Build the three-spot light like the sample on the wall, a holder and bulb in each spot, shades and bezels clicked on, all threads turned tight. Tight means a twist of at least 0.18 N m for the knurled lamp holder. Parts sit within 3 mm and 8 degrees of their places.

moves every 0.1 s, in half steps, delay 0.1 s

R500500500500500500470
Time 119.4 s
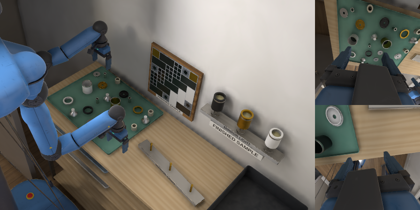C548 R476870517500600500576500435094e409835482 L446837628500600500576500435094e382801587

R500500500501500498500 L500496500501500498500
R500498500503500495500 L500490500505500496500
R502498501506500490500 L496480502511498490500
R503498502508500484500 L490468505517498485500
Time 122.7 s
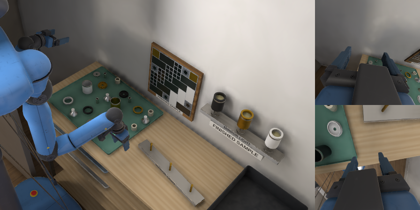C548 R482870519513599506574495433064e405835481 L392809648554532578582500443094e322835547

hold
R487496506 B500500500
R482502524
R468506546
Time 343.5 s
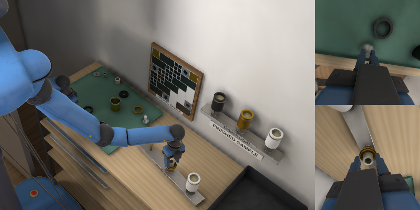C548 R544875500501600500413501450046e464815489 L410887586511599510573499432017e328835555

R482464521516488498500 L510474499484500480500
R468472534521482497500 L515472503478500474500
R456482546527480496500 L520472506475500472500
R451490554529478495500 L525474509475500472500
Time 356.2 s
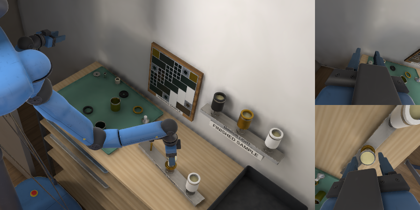C548 R543865500515599501504500400063e456821489 L391808647554531578582500443042e322835547

R463482550500492500500
R448496569500490500500
R436504580500488500500
R433508585500488500515
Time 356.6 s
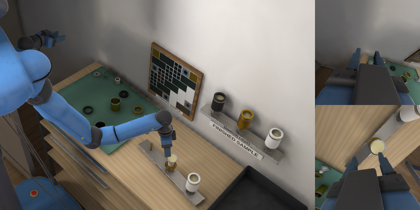C548 R535861511515599502510500401063e451824492 L391808647554531578582500443042e322835547

R433512590499488502500
R433512590501486503500
R431512589502486501500
R431510589502488501500
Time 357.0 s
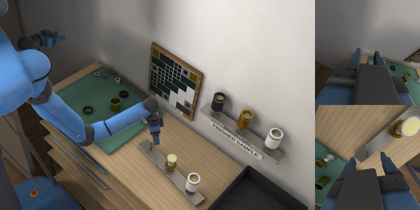C548 R521864530515599503520500402078e442827497 L391808648554531578582500443042e322835547

R431510589500486500500
R431510589500486500500
R431512589502488501500
R433512590502488501500
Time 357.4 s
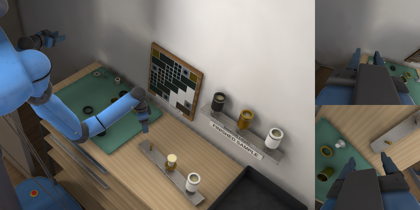C548 R506866550515599504530499404078e435829502 L391808647554531578582500443042e322835547

R433510590500486500500
R431510589500486500500
R431510589502486501500
R433510590502488501500
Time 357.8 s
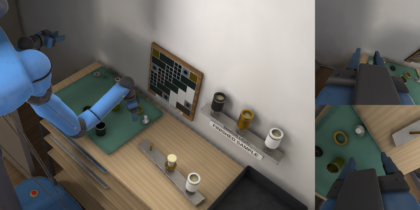C548 R491869570514599505539499408078e431828509 L391808647554532578582500443042e322835547

R433510590502488501500
R432510587502486501500
R438510582500486500500
R445508571500490500500
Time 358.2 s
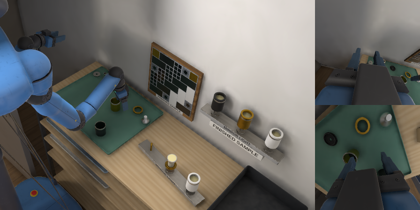C548 R476871590513599507548500412078e428826518 L391808647554532578582500443042e322835547

R459504552502492501500
R475502531
R490500515
L501498498
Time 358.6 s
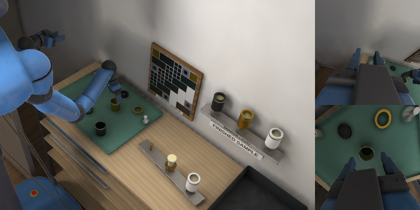C548 R467872602513599508553500415078e427822525 L391808648554532578582500443042e322835547

hold
hold
hold
hold
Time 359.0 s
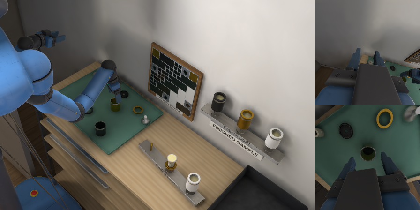C548 R467872603513599508553500415078e427822525 L392808647554531578582500443042e323835547

R499510497
R499522497
R501540498500498500500
R500552500
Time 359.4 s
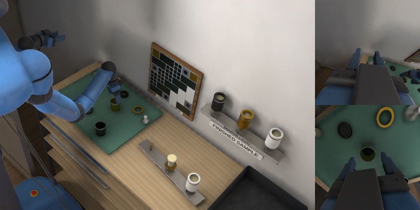C548 R467876602513599508553500415078e426822525 L391808647554531578582500443042e323835547

R500548500
R500536500
R500524500
R500516500
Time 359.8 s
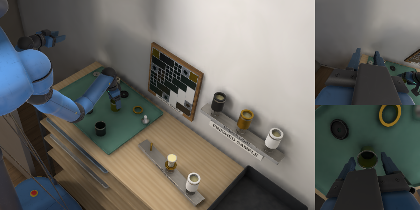C548 R467886602512599508554500416078e426822525 L392808648554532578582500443042e323835547

R500508500
R500502500
hold
hold
R500500500500500500466
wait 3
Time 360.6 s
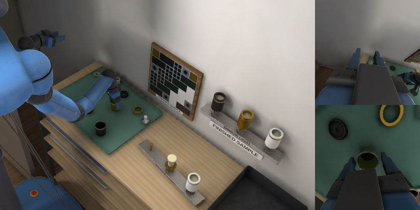C548 R467887602513599508554500416078e427822525 L391808647554532578582500443042e323835547

R498498499
hold
hold
hold
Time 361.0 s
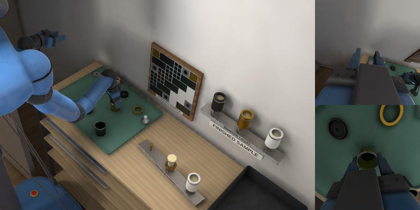C548 R466887602513599508554500416057e426822525 L391808647554532578582500443042e323835547

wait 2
R501488498
R505474496500502500500
R516464479
R528460461500504500500
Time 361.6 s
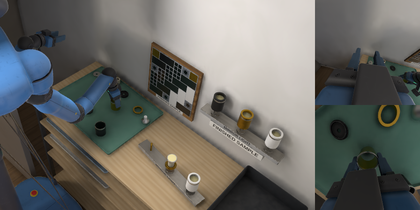C548 R467884602513599508553500415057e426823524 L391808648554532578582500443042e323835547

R545460441500506500500
R556464427500506500500
R561468420500506500500
R561470420498506499500
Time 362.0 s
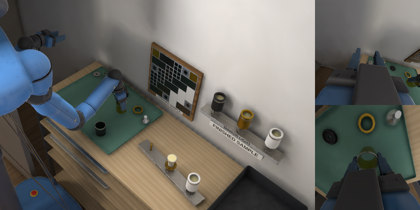C548 R478875588513599508550501413057e428826517 L391808647555531578582500443042e323835547

R561470420498506499500
R561470420498506499500
R560470417
R562470418500506500500
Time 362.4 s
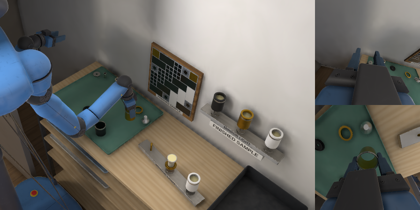C548 R491869570513599507546500411057e430828509 L391808648555531578582500443042e323835547

R562470418500508500500
R562470418498506499500
R561470420498506499500
R560470422500506500500
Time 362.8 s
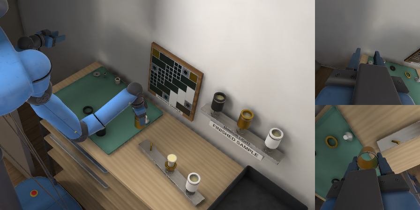C548 R504862552514599507542500409057e434829503 L392808647555531578582500443042e323835547

R561468420501506498500
R564468420500506496500
R564468420502506494500
R564470420502506494500
